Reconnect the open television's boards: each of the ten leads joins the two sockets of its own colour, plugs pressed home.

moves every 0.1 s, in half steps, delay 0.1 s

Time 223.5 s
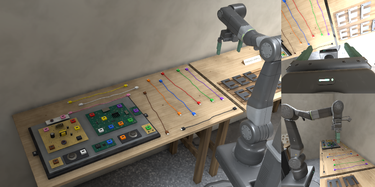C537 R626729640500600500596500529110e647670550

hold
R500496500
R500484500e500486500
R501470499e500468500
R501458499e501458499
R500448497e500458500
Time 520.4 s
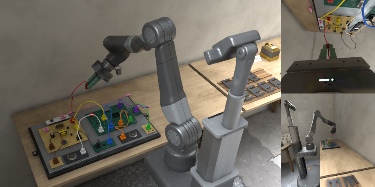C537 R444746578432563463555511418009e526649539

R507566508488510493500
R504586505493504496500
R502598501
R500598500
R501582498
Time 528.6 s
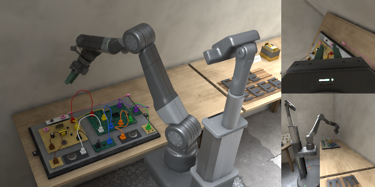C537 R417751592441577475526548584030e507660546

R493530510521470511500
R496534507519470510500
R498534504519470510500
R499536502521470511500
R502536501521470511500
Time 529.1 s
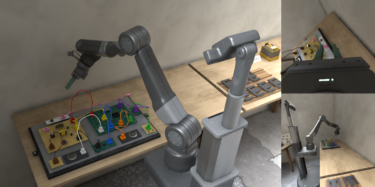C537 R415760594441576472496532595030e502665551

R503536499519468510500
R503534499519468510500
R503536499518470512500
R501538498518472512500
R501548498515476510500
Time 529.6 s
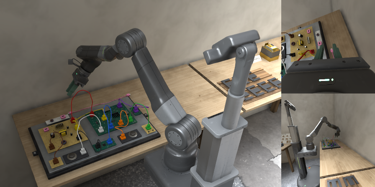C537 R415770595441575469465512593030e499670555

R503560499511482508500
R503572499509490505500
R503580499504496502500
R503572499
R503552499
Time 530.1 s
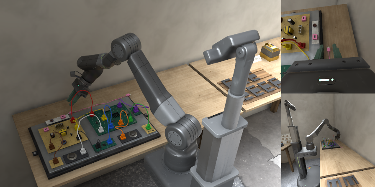C537 R414788594441574467452501588030e493680561

R503528499
hold
hold
hold
R502510501502500501500
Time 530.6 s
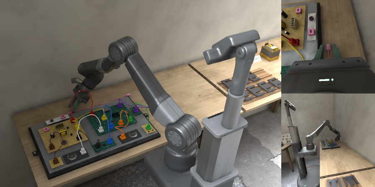C537 R415796595441574467452501588030e490684563

R502522501
R500524500
R500518500501498498500
R503510499
hold
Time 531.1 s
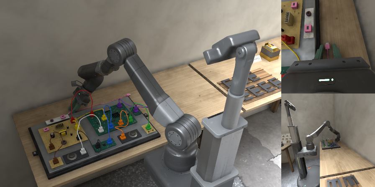C537 R414801595442575468451500587030e489687565

R503498499
R503498499501500503470
hold
R503498499500500500500
hold
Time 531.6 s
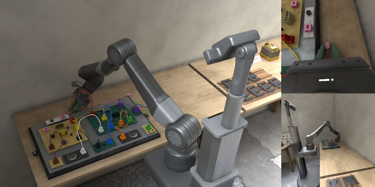C537 R415801595441574468451499587016e489687565

hold
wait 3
R502480501
R502460501503496499500
R504444500512490495500
R504436500519484494500
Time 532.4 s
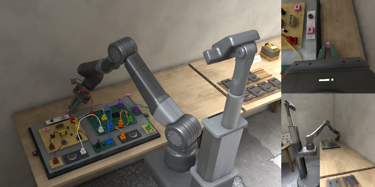C537 R415796595443576468449498586015e490685564

R504432500523478492500
R505432503526476489500
R508432506529476488500
R509432505529478488500
R510432507529480488500
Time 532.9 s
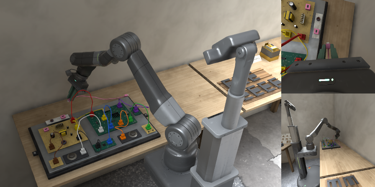C537 R416778596456587477432485572015e493674554

R511432506530480486500
R511432508530480486500
R511432508530482486500
R513432509531484485500
R515430510531484485500
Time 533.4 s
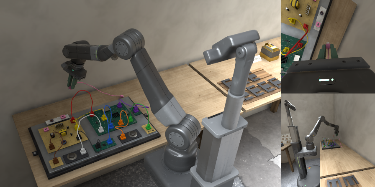C537 R419760599471596496418477553015e497665544

R517430511532486483500
R520432513532488483500
R522432514532490483500
R525432520532490483500
R529436522531492480500
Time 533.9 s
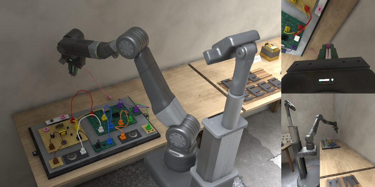C537 R423741602485596522409478535015e501659535

R534440525531494480500
R540448531532496478500
R545460535531498476500
R546484533525500475500
R541506524518500475500
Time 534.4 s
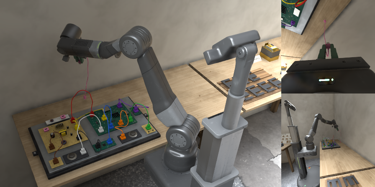C537 R433728611503587548404489526015e504656531

R524526506514496478500
R502540483512492482500
R477542454510484485500
R460538431511476492500
R448528418511472497500
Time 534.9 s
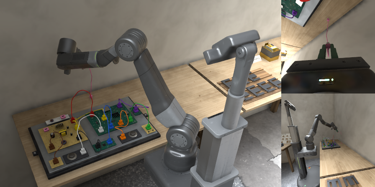C537 R433736606513579560401504517015e500658529

R442520413512470499500
R439514411512470504500
R439510411511470506500
R440508413508470506500
R440510413508470506500
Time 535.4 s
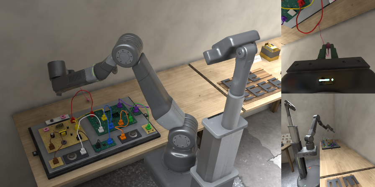C537 R416741582494572569401502489015e497657518

R440512413507470508500
R440516413507470508500
R442530417504470505500
R447546424504472502500
R459568442503476499500
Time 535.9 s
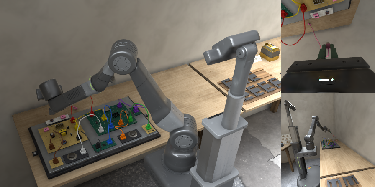C537 R399748559471567568408498462015e493659509

R472588458500480496500
R484598475499488497500
R493598487501494498500
R498586495
R501566498
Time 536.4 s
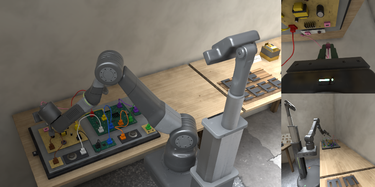C537 R393772551464567565413501451015e481669506

R503546499497500501500
R503528499
R503512499
hold
hold
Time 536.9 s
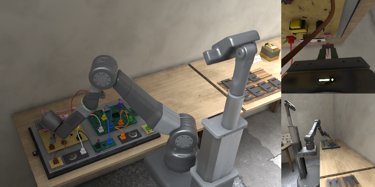C537 R393782550464567565413501451015e475675507

hold
hold
hold
hold
hold
R503512499502500501500
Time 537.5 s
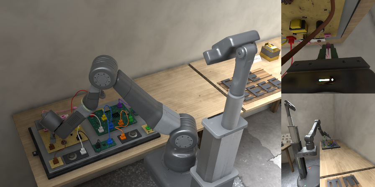C537 R393782550464567565413501451015e475675507

R503524499
R501528498
R501522498
R502520501
R504518502
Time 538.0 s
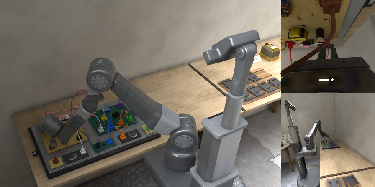C537 R393787550464567565413501451015e472679508

R502522501
R502524501
R502518501
hold
hold
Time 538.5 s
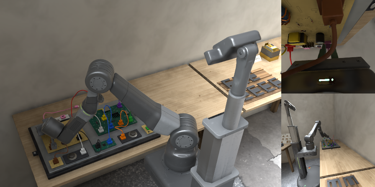C537 R393789550463565566413500451015e471680508

hold
hold
R502508501
R502498501
R502494501
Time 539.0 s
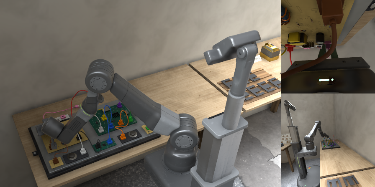C537 R393789550463566566413500451015e471680508

hold
hold
hold
R502494501502500501515
hold
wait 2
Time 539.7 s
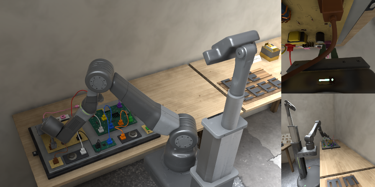C537 R393789550464567565413501451018e472680508

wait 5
R503498499
hold
hold
R506486494497500496500
R511468483495502488500
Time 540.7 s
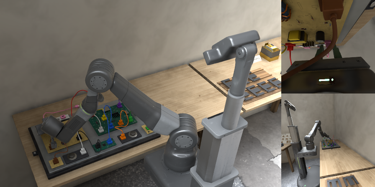C537 R393789550464566565413501451030e472679508

R514452478489504483500
R513444480479506480500
R512442486471506482500
R508444489466504487500
R506446494466506496500
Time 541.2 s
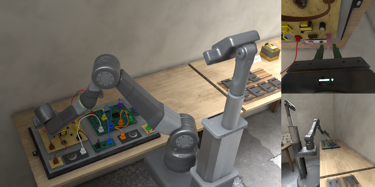C537 R396777546476580555412506453030e479671504

R505448496469514504500
R505452498477524508500
R504458500486532513500
R504464502491534513500
R504466505492536514500
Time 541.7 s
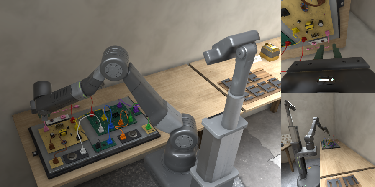C537 R397763545480590538405492468030e486664507

R505468507495536513500
R506468510495536513500
R507470513495536513500
R509472514495536513500
R509474516495534513500
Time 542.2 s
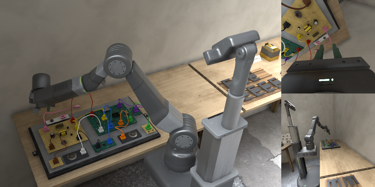C537 R397755547481590539402479502030e489662507

R508476518497534514500
R509478521495536513500
R511480522495536513500
R511482522496536512500
R513484523496536512500
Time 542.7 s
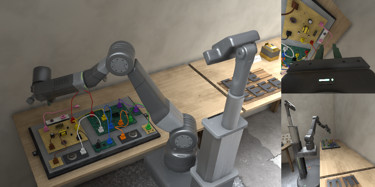C537 R399749552483590541412467535030e492660509

R512486524496536512500
R513486527498536512500
R513490527499536511500
R514490525497536510500
R514492525497536510500
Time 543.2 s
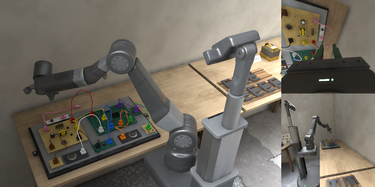C537 R402746559488589543434460563030e492660511

R513494527499538511500
R513496527499538511500
R513498527499536511500
R513498527499536511500
R513500527499536511500
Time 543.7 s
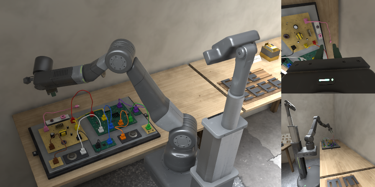C537 R405745566495589544464457583030e491662514

R514502525499536511500
R515502526502538510500
R513502527502538510500
R512504524502536510500
R514506525502536510500
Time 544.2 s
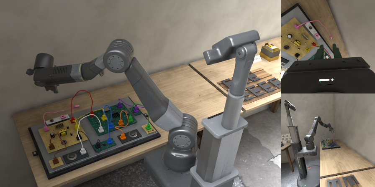C537 R408745574502589545499455589030e488664518

R514508525502536510500
R514508525502536508500
R512508524502538508500
R512512524502538508500
R512512524504536509500
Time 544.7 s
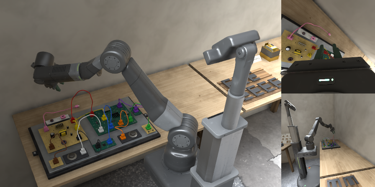C537 R411748581510589544534455583030e485667522

R513514523504536509500
R513514523504536509500
R513516523505538507500
R511518522505538507500
R509518521507536508500
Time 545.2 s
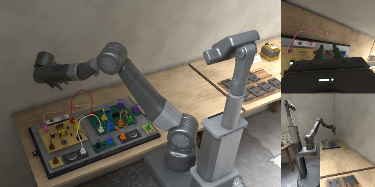C537 R413753588519589543564456563030e481672526

R512518520507536508500
R512518520508536506500
R510520519508536506500
R509522516508536506500
R509520516510536507500
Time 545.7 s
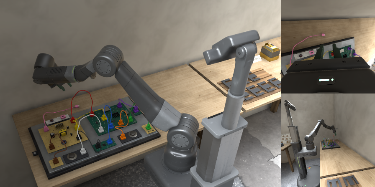C537 R416758594527587540584458534030e477678530

R511522517510536507500
R510522519510536507500
R509524516511536506500
R508524515511536506500
R509526514512536507500
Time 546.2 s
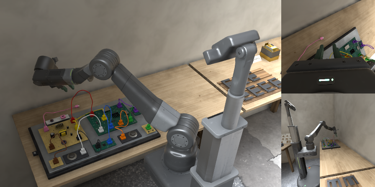C537 R417765598535586538593462500030e473685535

R509526514512536507500
R509524514513536505500
R509526514513536505500
R509526514515534506500
R508526511515534506500
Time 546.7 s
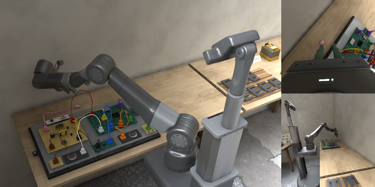C537 R419773602543583534588469464030e468693539

R506528510515534506500
R506528510515534506500
R508528511515534506500
R509528509516534504500
R507530508518534505500
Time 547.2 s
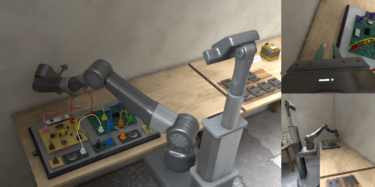C537 R420781606550581530572481433030e465702542

R505530507518534505500
R505532507516530504500
R504534505516528504500
R504532502514522503500
R504530502511514501500
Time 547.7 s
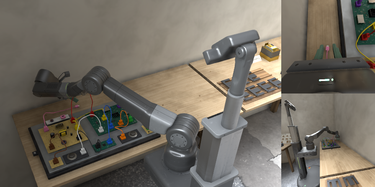C537 R421790608556579527549495413030e462713545

R502524501506508501500
R503510499502504501500
hold
hold
hold
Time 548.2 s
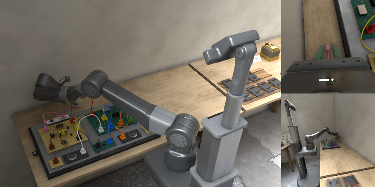C537 R421795608557578527542500409030e460717546

R498512499502502496500
R496524500504506493500
R497530501502506492500
R502524501
R503512499
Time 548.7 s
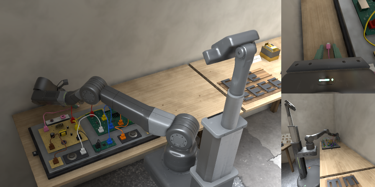C537 R420800608562575526539500408030e458726547

hold
hold
R503498499500500500470
hold
hold
hold
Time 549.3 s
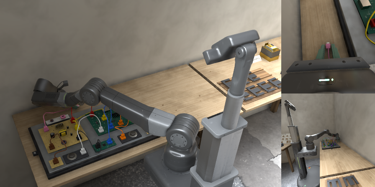C537 R420801608562574526539500408015e458728547

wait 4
R503480499
R502458496
R501434494
R501420494
R501414494498494499500
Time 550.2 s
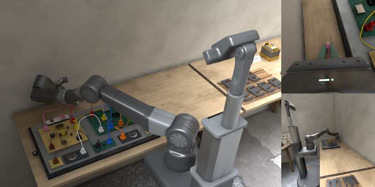C537 R420794608562575526539500408015e459723546

R499420493495486497500
R501440494492478494500
R502460496489472492500
R503470499487468491500
R501472498486468492500
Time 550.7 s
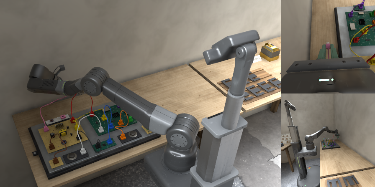C537 R420776606560574531553492415015e461711543

R502474496486466492500
R502474496487466491500
R502476496488466489500
R503478499488466489500
R503476499490466490500
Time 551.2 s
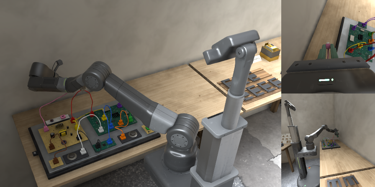C537 R419769606556573540575477438015e464702540

R503476499488468489500
R501476498488468489500
R501478498488466489500
R504476497490466488500
R504476497491466486500
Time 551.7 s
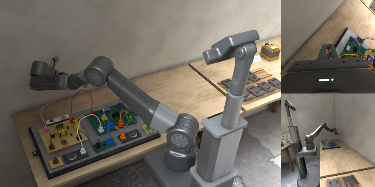C537 R419763606549572548587463468015e468693537

R502478496491466486500
R501478498491468486500
R502478496490468485500
R502476496490468485500
R502476496491466486500
